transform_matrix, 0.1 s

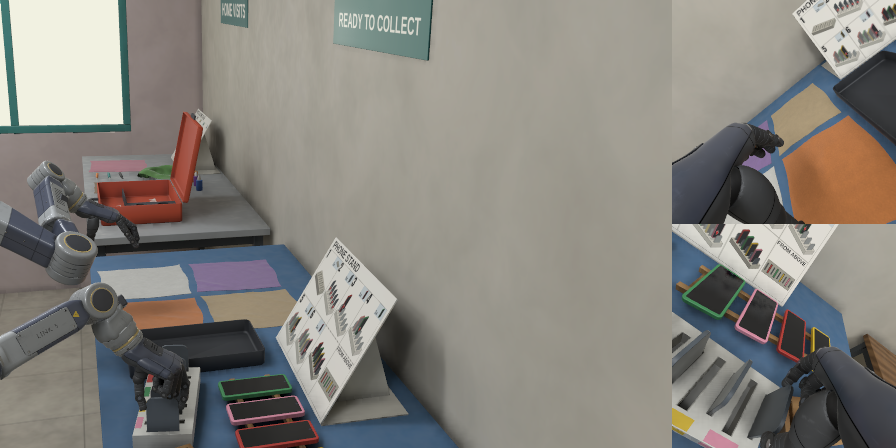R 561 -157 94, 0 -1 -100, 100 -4 0, 37, tips 15 11 124, 15 80 125, 6 45 63, -10 42 56, -22 41 51. L 399 450 202, 17 3 -99, -97 -16 -17, 96, tips 15 12 123, 21 -106 124, 4 -106 125, -13 -107 122, -28 -104 102. Base. Camera 658 -1443 820, 16 95 -28, 99 -16 4
right matrix: 0.037 0.999 0.003 0.561 0.999 -0.037 -0.013 -0.157 -0.013 0.003 -1.000 0.094; gripper: 0.037; thumb: 0.015 0.011 0.124; index: 0.015 0.080 0.125; middle: 0.006 0.045 0.063; ring: -0.010 0.042 0.056; little: -0.022 0.041 0.051
left matrix: 0.167 -0.972 0.165 0.399 -0.986 -0.164 0.031 0.450 -0.003 -0.168 -0.986 0.202; gripper: 0.096; thumb: 0.015 0.012 0.123; index: 0.021 -0.106 0.124; middle: 0.004 -0.106 0.125; ring: -0.013 -0.107 0.122; little: -0.028 -0.104 0.102
base: 0.000 0.000 0.000

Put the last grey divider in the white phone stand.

right matrix: 0.037 0.999 0.004 0.561 0.999 -0.037 -0.012 -0.158 -0.012 0.004 -1.000 0.087; gripper: 0.021; thumb: 0.016 0.029 0.122; index: 0.017 0.062 0.123; little: -0.021 0.041 0.052
